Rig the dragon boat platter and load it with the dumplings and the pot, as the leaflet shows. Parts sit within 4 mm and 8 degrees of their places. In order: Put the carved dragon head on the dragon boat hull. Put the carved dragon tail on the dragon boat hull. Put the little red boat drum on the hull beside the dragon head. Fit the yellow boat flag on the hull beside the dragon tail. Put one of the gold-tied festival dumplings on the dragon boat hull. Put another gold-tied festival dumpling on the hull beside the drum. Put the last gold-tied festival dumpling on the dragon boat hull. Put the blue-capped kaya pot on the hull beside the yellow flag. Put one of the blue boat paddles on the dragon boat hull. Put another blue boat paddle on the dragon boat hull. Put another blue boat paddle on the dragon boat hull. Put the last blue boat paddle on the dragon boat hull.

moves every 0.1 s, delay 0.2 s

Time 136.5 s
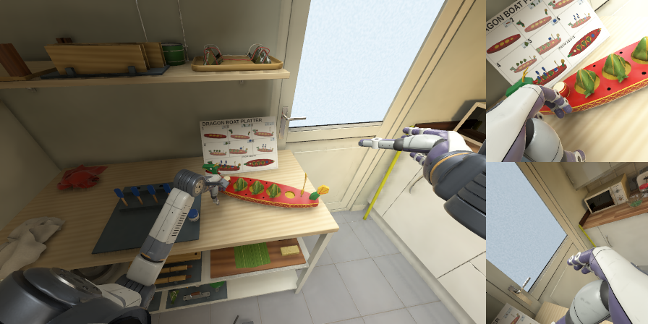C538 R571543329470534589595499532096t515488623i521606624m504606625r487607622l472604602e631552242 L466637370520598505497506400057t515489624i523417625m506417625r490460566l479461560e426631278 E524538

L461503487498482494500
L462503488498482494500
L463504488499482494500
L467505489499483495500
L472508491499486496500
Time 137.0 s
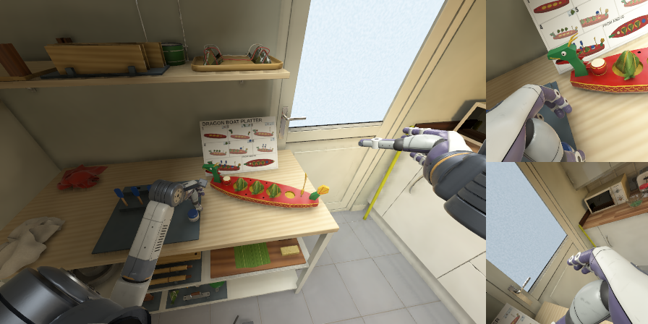C538 R571543329470534589595499532096t515488623i521606624m504606625r487607622l472604602e631552242 L449638364528595510525502403057t515489624i523417625m506417625r490460566l479461560e425634266 E524538

L480513493499489497500
L491516497500494498500
L498514500
L500508501
hold
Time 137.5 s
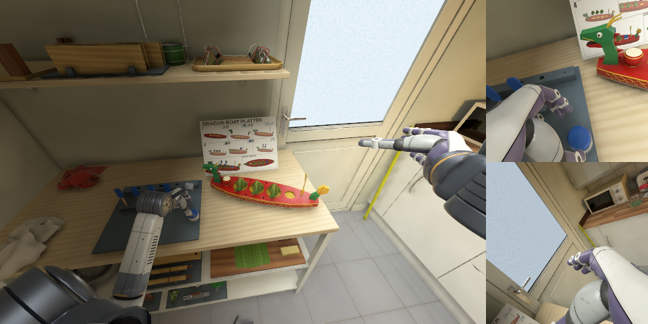C538 R571543329470534589595499532096t515488623i521606624m504606625r487607622l472604602e631552242 L441644362532594514540500408057t515489624i523417625m506417625r490460566l479461560e427635258 E524538

hold
hold
L501505500
L502512501
L503520501e498500493
L504523501e491498493
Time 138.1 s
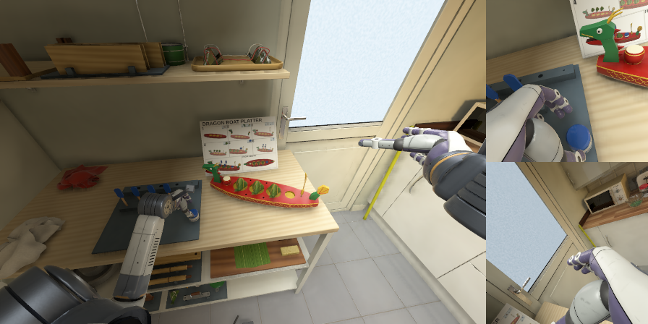C538 R571543329470534589595499532096t515488623i521606624m504606625r487607622l472604602e631552242 L441646362531594514540500408057t515489624i523417625m506417625r490460566l479461560e427635257 E524538

L503521501e491498494
L502516501
L501510501
hold
hold
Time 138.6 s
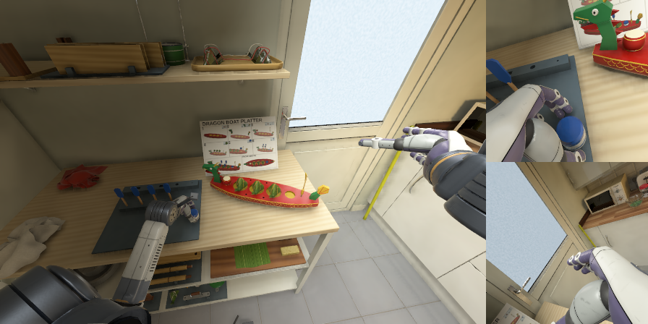C538 R571543329470534589595499532096t515488623i521606624m504606625r487607622l472604602e631551242 L442655362531594514540500408057t515489624i523417625m506417625r490460566l479461560e425635254 E524538

hold
Lt500495500i500505500m500505500
hold
Lt500495500i500505500m500505500
Lt500496500i500505500m500505500
Lt500496500i500505500m500505500
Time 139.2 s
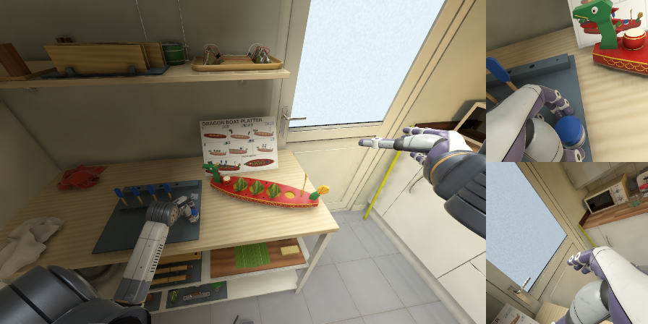C538 R571543329470534589595499532096t515488623i521606624m504606625r487607622l472604602e631551242 L442655362531594514540500408048t515485624i523422625m506422625r490460566l479461560e425635254 E524538

Lt500496500i500505500m500505500
Lt500496500i500505500m500505500
Lt500501500i500505500m500499500
Lt500499500i500501500m500501500
Lt500493499i500502499m500503499r500500499l500500499
Lt500490499m500505499r500500497l501500497
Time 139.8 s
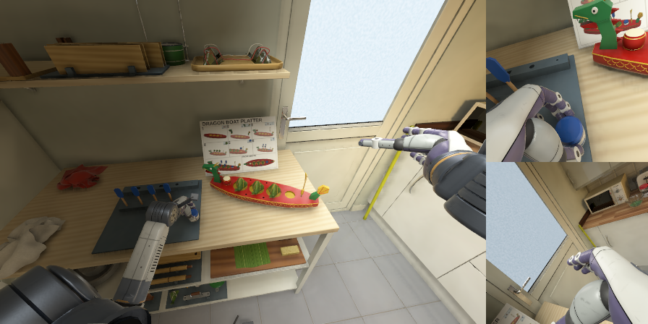C538 R571543329470534589595499532096t515488623i521606624m504606625r487607622l472604602e631551242 L442655362531594514540500408041t515483624i524429626m506426625r490460566l479461560e425635254 E524538

Lt500492499m500503499
L500499500t501492499i499503500m500504499r500500497
L500494500r500500497l500500498
L500487500t501491499i499505500m500505499l500500498
L501477500i500505499r500500497l500500498
L504471501500501500500r500500497l501499498
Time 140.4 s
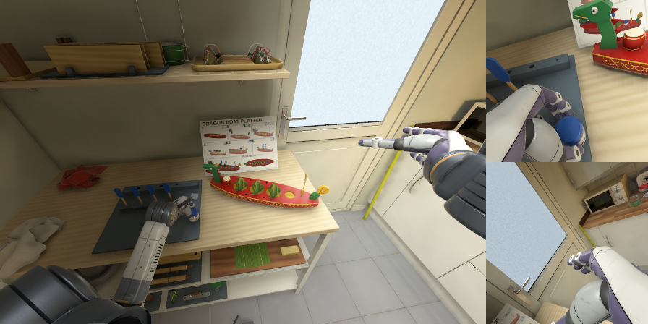C538 R571543329470534589595499532096t515488623i521606624m504606625r487607622l472604602e631551242 L442654362531594514540500408039t515481624i523428626m506427625r490460562l479460556e425635255 E524538

L515468504500505500500t500490498m500506498l501499498
L529470508500509500500t500488498i499505499r500499497l500499498
L543477511499513500500l500500498
L551484513500516500500l500499498
L555490513500517500500t501488498r500499499
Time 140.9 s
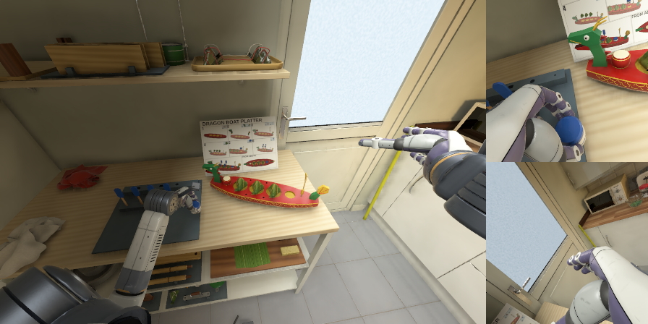C538 R571543329470534589595499532096t515488623i521606624m504606625r487607622l472604602e631551242 L453640365532594511530500405038t515481624i523429625m506427625r490459558l479459552e425634266 E524538

L556493513500518500500
L555494513500518499500
L555495514500518499500r499499499
L556495514500517499500
L557495514500517500500
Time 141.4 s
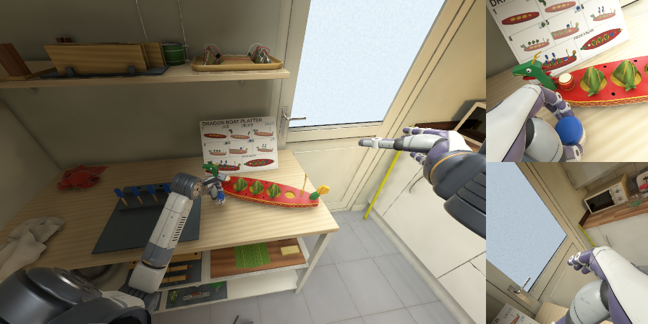C538 R571543329470534589595499532096t515488623i521606624m504606625r487607622l472604602e631551242 L477636371534594501504500400038t515481624i523429625m506427625r490458557l479458551e433632282 E524538

L556495513500517500500
L557495513500518500500
L556494514501518499500
L556494514501517499500
L556495513500517499500e521477533
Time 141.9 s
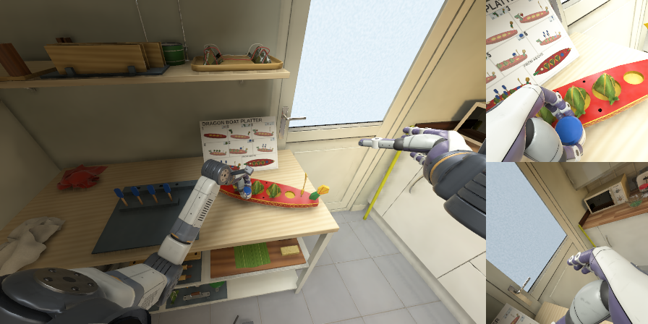C538 R571543329470534589595499532096t515488623i521606624m504606625r487607622l472604602e631551242 L505634378532594490474499404038t515481624i523429625m506427625r490458556l479458551e445626298 E524538

L557495513500517499500e521473535
L555496514500517500500e518467537
L556498513501517499500e520463536
L553503513501516499500e521460534
L547510512500514499500e528466524
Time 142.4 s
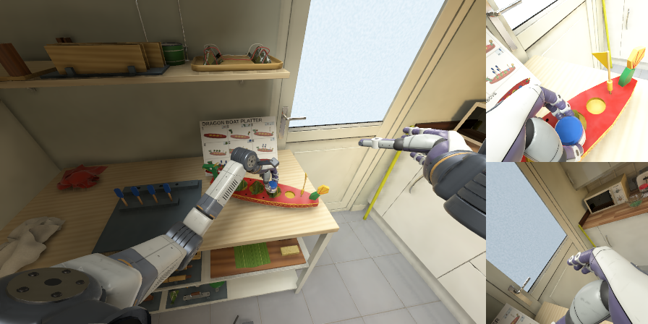C538 R571543329470534589595499532096t515488623i521606624m504606625r487607622l472604602e631551242 L532632384528594481446499416038t515481624i523429625m506427625r490458556l479458551e456611315 E524538

L535517509500510499500
L522522505500507499500
L510522502
L503518501
L500510500
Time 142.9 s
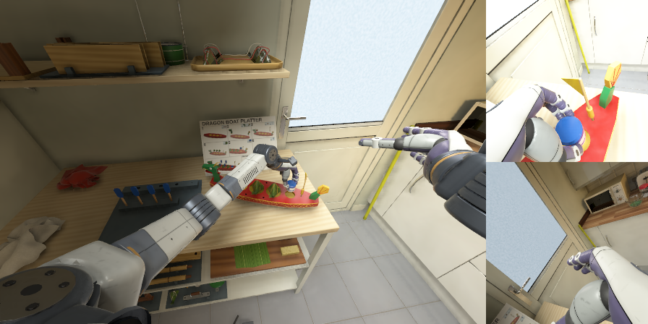C538 R571543329470534589595499532096t515488623i521606624m504606625r487607622l472604602e630551242 L550638389525594476431500428038t515481624i523429625m506427625r490458556l479458551e467601322 E524538

hold
hold
L501503500501500501500
L501506500
L501507500501500501500
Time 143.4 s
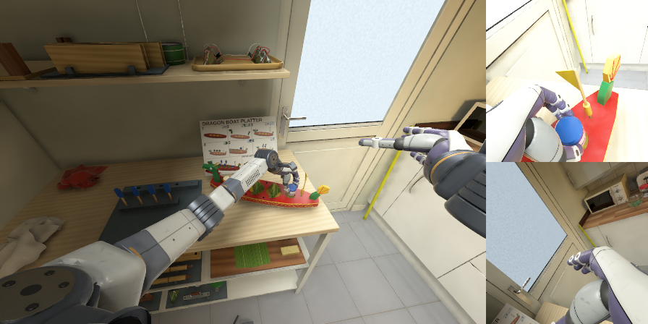C538 R571543329470534589595499532096t515488623i521606624m504606625r487607622l472604602e631551242 L550642389525594476431500428038t515481624i523429625m506427625r490458556l479458551e468601321 E524538

L500506500501499501500
L500506500
L500506500
L500507500
L500507500
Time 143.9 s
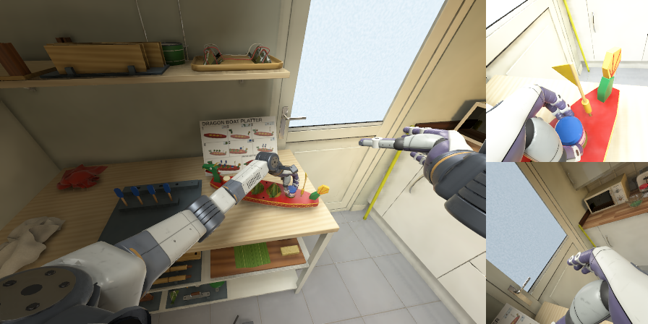C538 R571543329470534589595499532096t515488623i521606624m504606625r487607622l472604602e631551242 L551646389524595478431500427038t515481624i523429625m506427625r490458556l479458551e469602320 E524538

L500506500
L500504500
L500502500
L500501500
hold
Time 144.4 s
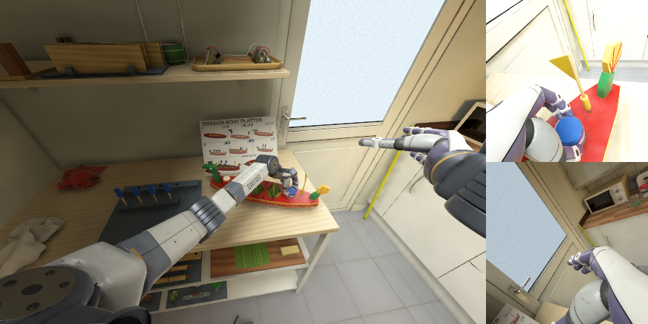C538 R571543329470534589595499532096t515488623i521606624m504606625r487607622l472604602e631551242 L551648389524595478431500427038t515481624i523429625m506427625r490458556l479458551e469602320 E524538

hold
Lt500494499i500503499m500503499
L500500500t499500500i500500501m500500501
Lt500502500i500498500m500498500
Lt500504500i500496500m500496500
Lt500508500i500490500m500491500r500501502l500501501
Lt500507500i500491500m500492500r501503503l501503503
Lt500504500m500495500r500501506l501502505
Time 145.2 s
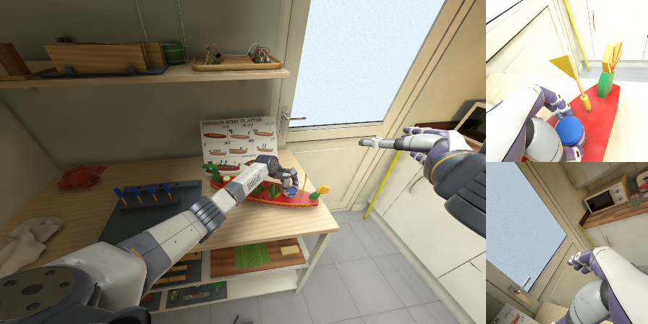C538 R571543329470534589595499532096t515488623i521606624m504606625r487607622l472604602e631551242 L551648389524595478431500427044t515484624i524426625m506424625r490458556l479458551e469602320 E524538

Lm500499500r500501504l500501504
L500495500t500499500r500500503l500500503
L499489501r500500502
L497479502r500500502l500500502
L495471502r500500502
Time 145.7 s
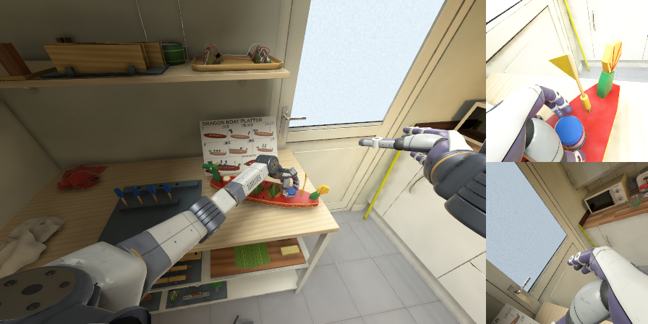C538 R571543329470534589595499532096t515488623i521606624m504606625r487607622l472604602e631551242 L551647389524595478431500427056t515489624i524418626m506418625r490460562l479461556e469602320 E524538

L485466501501498501500r500500502l500500502
L471468500501496502500r500500502
L456474498502494503500r500500502
L448482497502492503500
L443489496503491504500
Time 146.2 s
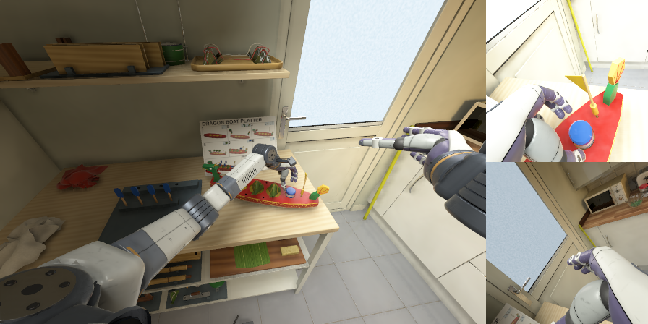C538 R571543329470533589595499532096t515488623i521606624m504606625r487607622l472604602e630551242 L540632389523595481435500424056t515488624i524418626m506418625r490460565l478461559e458603322 E524538

L442493496502491504500
L441495496502491504500
L441496495502491504500
L441496495502491505500
L441495496502491505500
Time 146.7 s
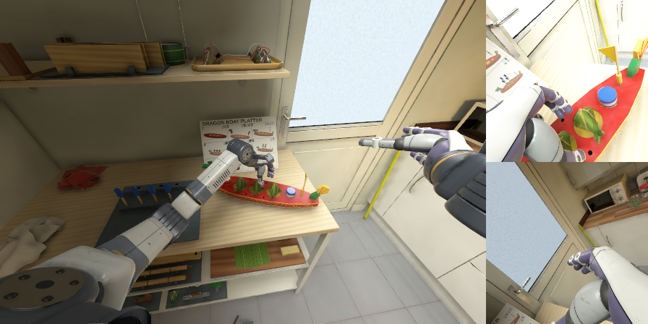C538 R571543329470533589595499532096t515488623i521606624m504606625r487607622l472604602e631551242 L515628387520597488447500415056t515488624i524418626m506418625r490460566l478461559e435609316 E524538

L441496496502491505500
L442496495502491505500
L441496495501491505500
L442495496501491505500
L442495496501491505500
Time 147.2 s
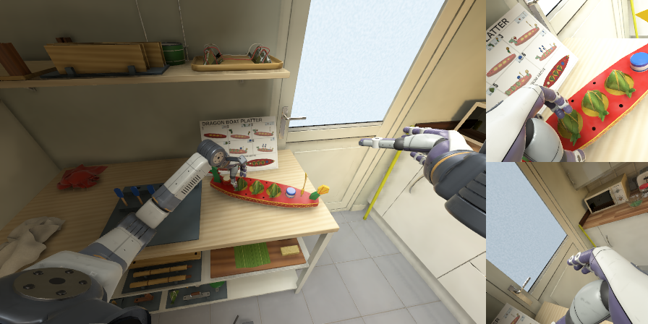C538 R571543329470534589595499532096t515488623i521606624m504606625r487607622l472604602e631551242 L486626385513599495461500408056t515488624i524418626m506418625r490460566l478461559e415609309 E524538

L442496496501491505500
L441496496501491505500
L441496496501491505500
L443495496501491505500
L442495496501490506500
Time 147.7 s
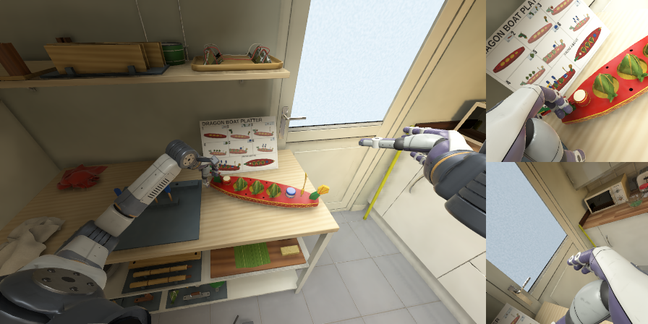C538 R571543329470533589595499532096t515488623i521606624m504606625r487607622l472604602e631551242 L456624382506600498475500403056t515488624i524418626m506418625r490460566l478461559e396603299 E524538

L442495496501491506500
L442496496500491506500
L441496496500491505500
L442496496500490505500
L442495496500491505500
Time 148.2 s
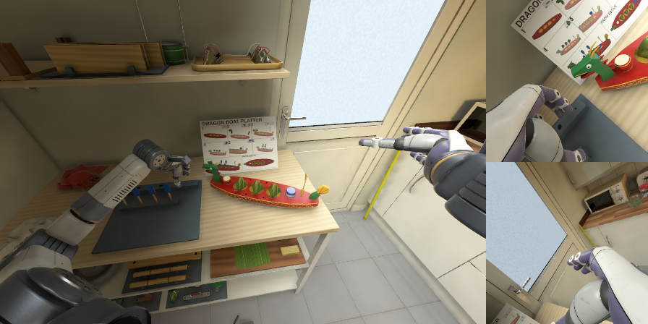C538 R571543329470533589595499532096t515488623i521606624m504606625r487607622l472604602e631551242 L427621380497600500491499400056t515488624i524418626m506418625r490460566l478461559e382595288 E524538

L443495496500491506500
L443495497499491506500
L445497497499491505500
L450499497499492505500
L457504497500493504500
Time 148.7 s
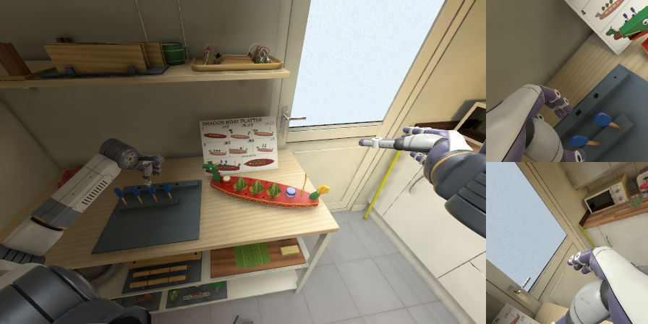C538 R571543329470533589595499532096t515488623i521606624m504606625r487607622l472604602e631551242 L399619378488599498507499400056t515488624i524418626m506418625r490460566l478461559e377593279 E524538

L470509498500495503500
L483514499500497502500
L494513499e499500496
Le499498498
L500501500
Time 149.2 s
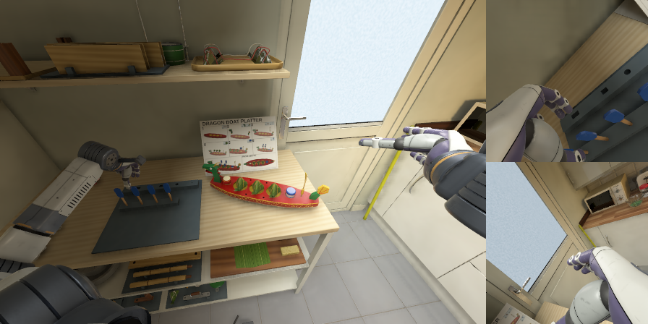C538 R571543329470534589595499532096t515488623i521606624m504606625r487607622l472604602e631551242 L382623376484599496516499401056t515488624i524418626m506418625r490460566l478461559e377594275 E524538

hold
hold
L500506500t500493500i500507500m500507500
L499513500501499501500t500488500i500512500m500512500
L498521500t500488500i500512500m500512500
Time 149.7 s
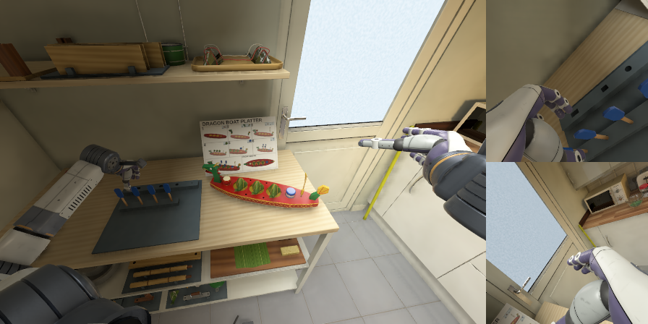C538 R571543329470534589595499532096t515488623i521606624m504606625r487607622l472604602e631552242 L382624376484599497516499401053t515487625i524419626m506419626r490460566l478461559e376594275 E524538

L498524500t500489500i500512500m500512500
L498522500t500497500i500506500m500506500
L499516500t500497500i500505500m500505500
L499509500m500501499
Lt500494499i500504499m500503499r500500499
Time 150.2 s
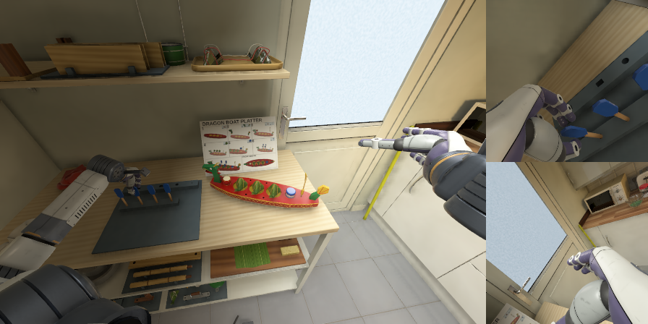C538 R571543329470534589595499532096t515488623i521606624m504606625r487607622l472604602e631552242 L381634376483598497517500401025t515474625i524434626m506435626r490460566l478461559e378598273 E524538

Lt500498499i500502499m500501499r500499500
Lt500498500i500499500m500500501
Li500498500
Lt500497500i500503500m500504500
Lt500495500m500506500r500501500
Lt500495500i500504500
Lt500496500i500504500m500505500
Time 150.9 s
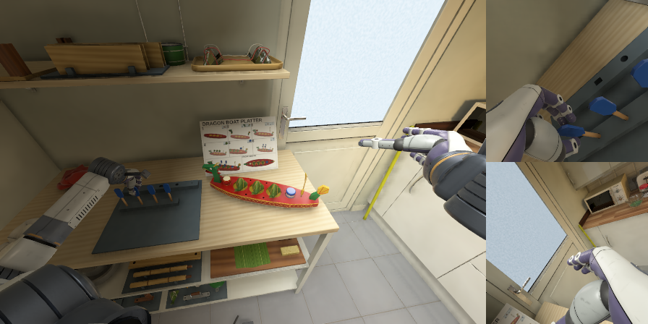C538 R571543329470534589595499532096t515488623i521606624m504606625r487607622l472604602e631552242 L381635376483598497517500401015t515469624i524439625m506439625r490459566l478461559e378598273 E524538

Lt500496500i500504500m500506500
Lt500496500i500504500
Lt500496500i500504500m500505500
Lt500496500i500504500m500504499
Lt500499499i499500500m500501499
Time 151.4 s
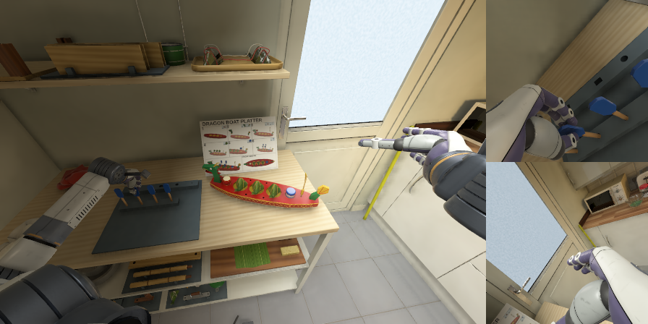C538 R571543329470534589595499532096t515488623i521606624m504606625r487607622l472604602e631552242 L381635376483598497517500401004t515463624i524443625m506446626r490460566l478461559e378598273 E524538

Lt500493497i499502499m500503498r500500499
Lt501487495i499504498m499506497r500500497l501499498
Lt501484494i499507497m499508496
L500497500r500500497l501499497
L500491500r500500497
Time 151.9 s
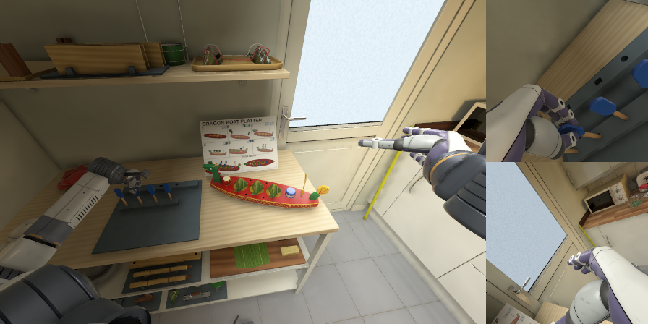C538 R571543329470534589595499532096t515488623i521606624m504606625r487607622l472604602e631552242 L381635376483598497517500401001t515462624i523445625m506447625r490460564l479460558e378598273 E524538

L501481500r500500497l500500498
L502472499r500500497l500500498
L511469495500501500500r500500497l500500498
L526470489500502500500
L542477483500503500500t501486495r500499498l500499498
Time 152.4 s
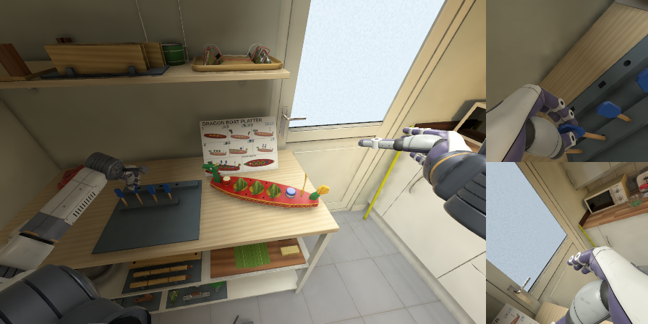C538 R571543329470534589595499532096t515488623i521606624m504606625r487607622l472604602e631552242 L382627376483598497517500401000t515462624i523445625m506447625r490460560l479460555e377595274 E524538

L551485480500504500500e499499500
L554493478500505500500
L556497478500505500500r499499499l500499498
L557499478500505499500
L557500479500505499500
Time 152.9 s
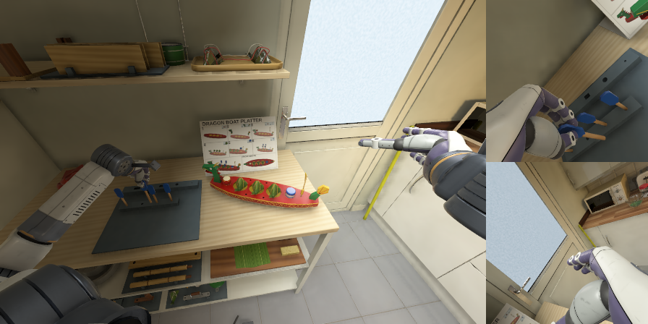C538 R571543329470534589595499532096t515488623i521606624m504606625r487607622l472604602e630551242 L404618368482598499510501401000t515462624i523445625m506447625r490459558l479459552e377595274 E524538

L558500481500505500500r500499499
L558499485500505500500
L559499489500505500500
L560499493500505499500
L560500497499505499500
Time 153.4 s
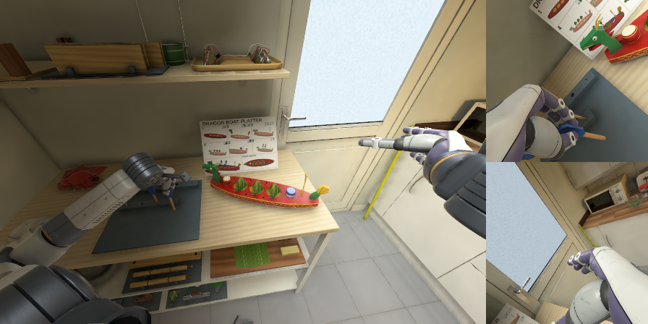C538 R571543329470534589595499532096t515488623i521606624m504606625r487607622l472604602e631551242 L432618359482598502502502400000t515462624i523445625m506447625r490458556l478458551e381596285 E524538

L561500501499506499500
L560500506500506500500
L560499510501506500500
L559499514501505499500
L558499517500505499500
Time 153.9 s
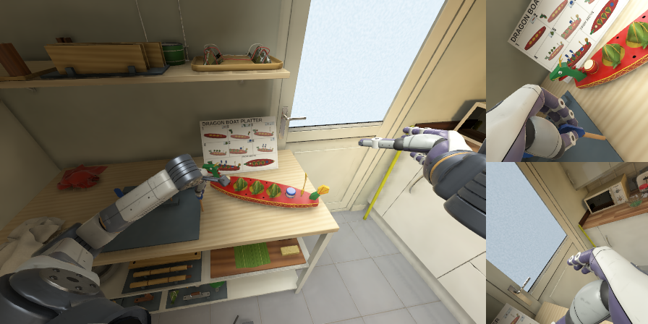C538 R571543329470534589595499532096t515488623i521606624m504606625r487607622l472604602e631551242 L465618360482598504492502400000t515462624i523445625m506447625r490458556l478458551e402605303 E524538

L557500521500505500500
L555499523501505500500
L555499524501505500500
L554499525501505499500
L553500525501505499500
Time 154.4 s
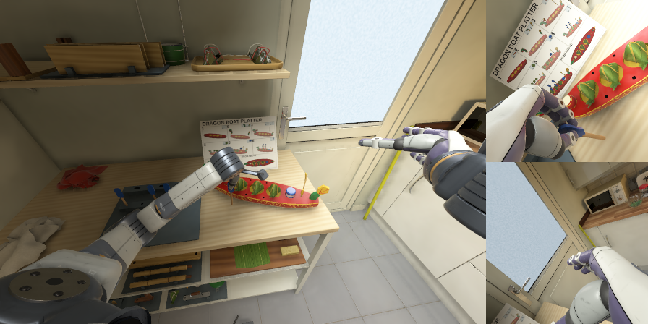C538 R571543329470534589595499532096t515488623i521606624m504606625r487607622l472604602e631551242 L490617370483598505485503401000t515462624i523445625m506447625r490458556l478458551e429608316 E524538

L551501524501504499500
L545504521501504499500
L537508517501503499500
L525513512
L512516506500501499500
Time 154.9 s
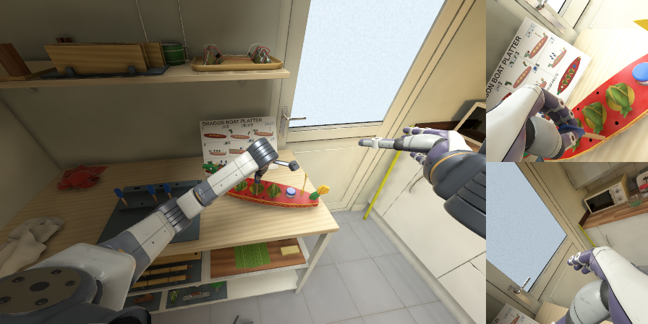C538 R571543329470534589595499532096t515488623i521606624m504606625r487607622l472604602e630551242 L516618382484598507477503403000t515462624i523445625m506447625r490458556l478458551e449604322 E524538

L503514502e498502499
Le496501500
L499501501501500500500
L499500500
hold
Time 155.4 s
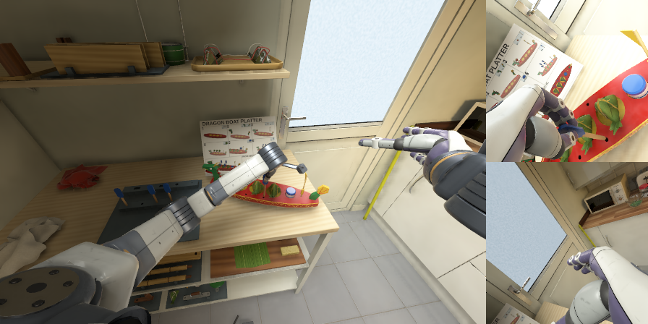C538 R571543329470534589595499532096t515488623i521606624m504606625r487607622l472604602e631551242 L520623384484599507476503403000t515462624i523445625m506447625r490458556l478458551e451604322 E524538

L500501500
L500503500499504500500
L500505500499508501500
L500507500499508501500
L500507500500506501500
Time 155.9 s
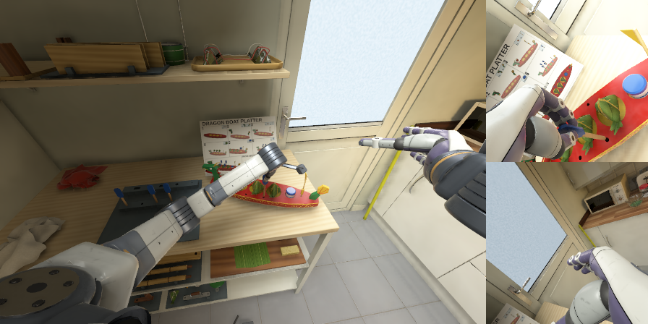C538 R571543329470534589595499532096t515488623i521606624m504606625r487607622l472604602e631551242 L520624384484598508473503404000t515462624i523445625m506447625r490458556l478458551e450604322 E524538

L500507500
L500508500500502500500
L500509500
L500510500
L500511500
